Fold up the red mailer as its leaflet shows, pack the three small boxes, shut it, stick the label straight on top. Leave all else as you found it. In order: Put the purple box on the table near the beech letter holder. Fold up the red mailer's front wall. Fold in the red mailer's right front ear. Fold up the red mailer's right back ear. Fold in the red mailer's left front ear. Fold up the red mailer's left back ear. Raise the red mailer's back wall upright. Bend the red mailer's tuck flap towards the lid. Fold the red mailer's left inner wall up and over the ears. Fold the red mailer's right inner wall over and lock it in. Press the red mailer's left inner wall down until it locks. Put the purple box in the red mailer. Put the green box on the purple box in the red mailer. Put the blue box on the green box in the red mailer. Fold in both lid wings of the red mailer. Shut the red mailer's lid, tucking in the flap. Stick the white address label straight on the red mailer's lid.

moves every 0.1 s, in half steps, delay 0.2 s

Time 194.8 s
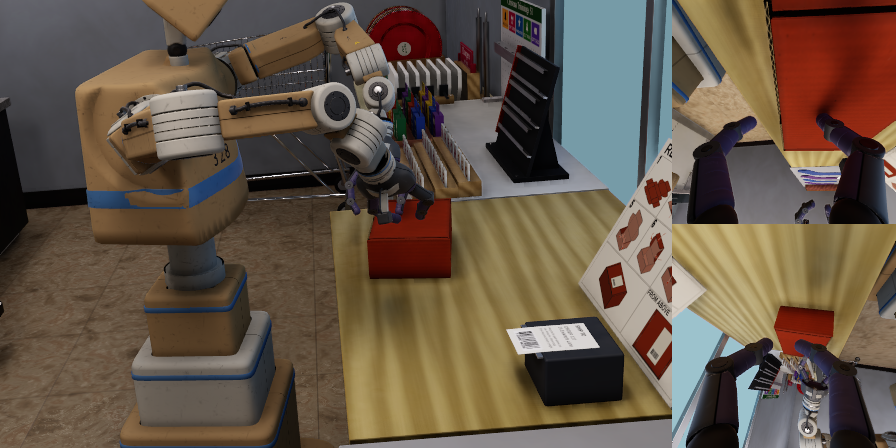C520 R523621593531574559405519526025t500479646i500520647e446562534 L511642665491589456599504487070t500546646i500459646e497561745

L531436545497500500500
L549440564496498498500
L562446576494498497500
L568454582494498497500
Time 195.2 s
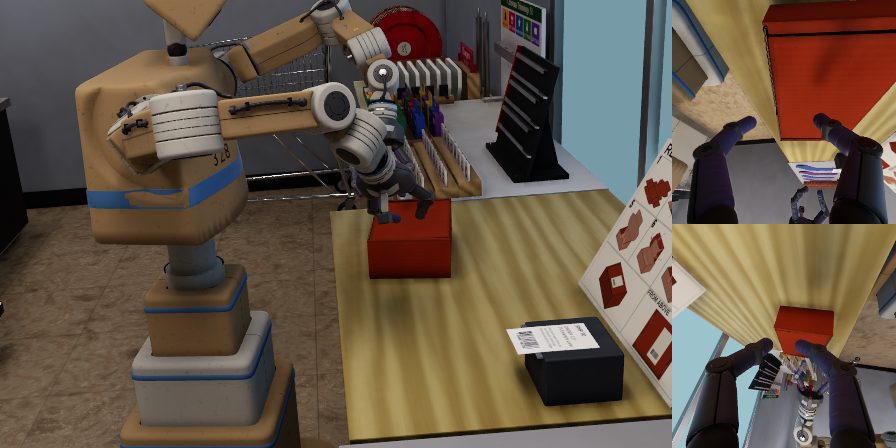C520 R523621593532574559405519526025t500479646i500520647e446562534 L518631673492588454599503487066t500542646i500459646e494555753

L567458577496498496500
L552468561497498497500
L534476542
L515488522499500499500
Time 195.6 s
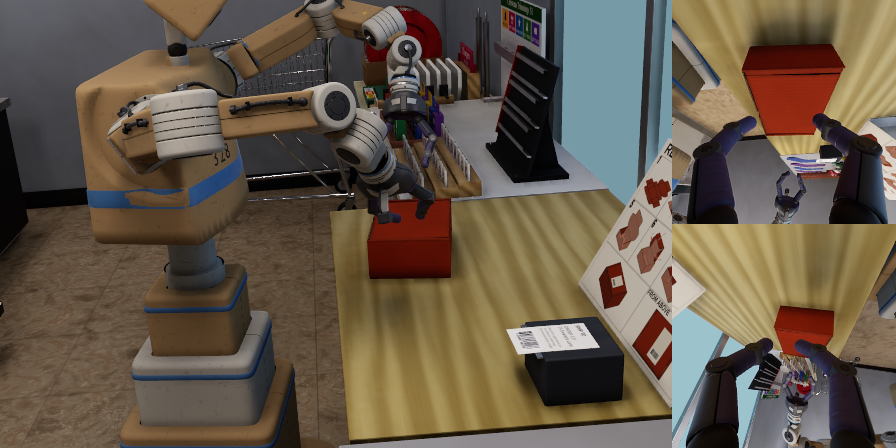C520 R523621593532574559405519526025t500479646i500520647e446562534 L531623688494587451599500489066t500542646i500459646e491553759

L504494507
hold
hold
L497498503
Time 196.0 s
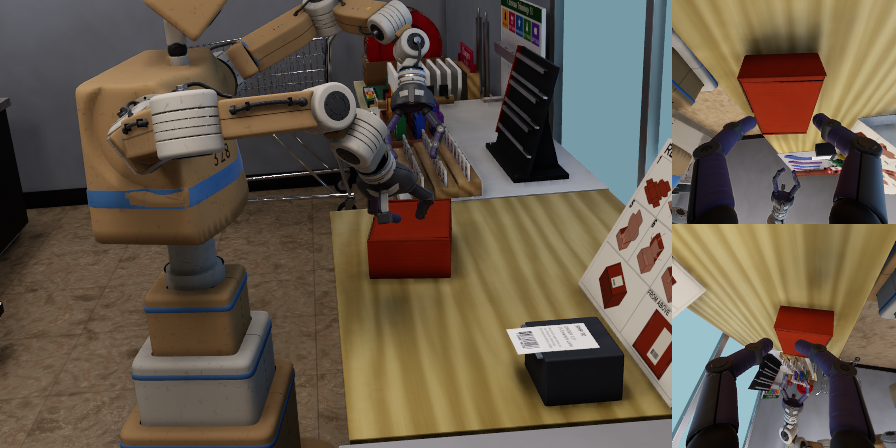C520 R523621593531574559405519526025t500479646i500520647e446562534 L533622690495587450599500489066t500542646i500459646e490552760

hold
L496498504
L497498506
hold
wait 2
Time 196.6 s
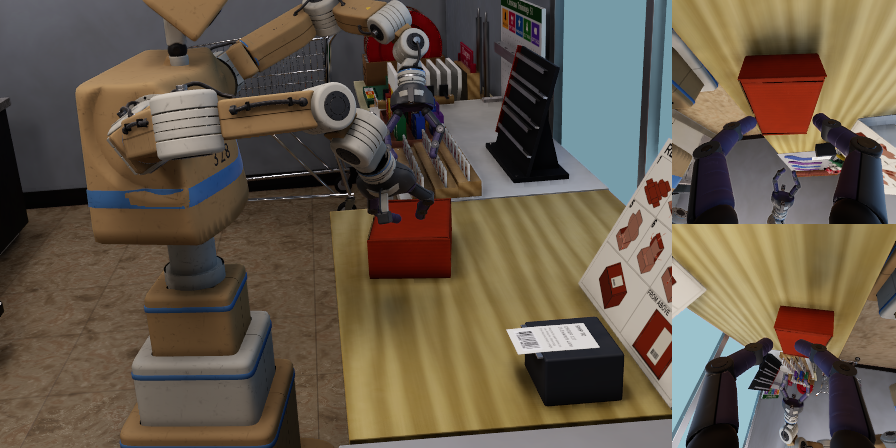C520 R523621593531574559405519526025t500479646i500520647e446562534 L533622691495587450599500489066t500542646i500459646e490552760

B500497500
B503489499
B506476498
B509463497
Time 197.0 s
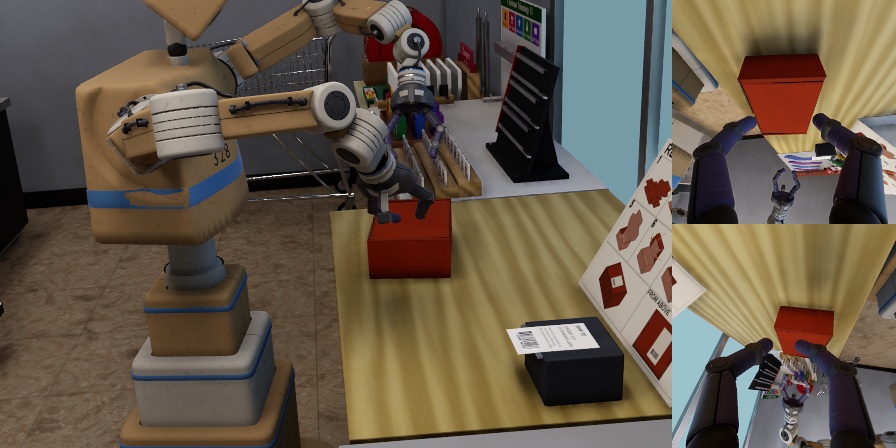C520 R523621592532574559405519526025t500479646i500520647e446562532 L533622690495586450599500489066t500542646i500459646e490552758

B511452497
B513443496
B515437495
B515436494
